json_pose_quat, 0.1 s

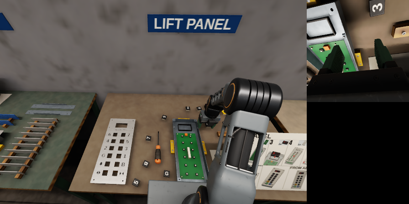R 495 -121 89, 0 0 -100, 1 -100 0, 65. Base. Camera 21 170 758, 70 3 -72, 4 -100 0
{"arm": {"position": [0.495, -0.121, 0.089], "rotation": [0.001, -1.000, -0.003, 0.000], "gripper": 0.065}, "base": [0.000, 0.000, 0.000]}

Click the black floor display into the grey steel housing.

{"arm": {"position": [0.542, -0.155, 0.094], "rotation": [0.002, -1.000, -0.003, -0.002], "gripper": 0.094}}
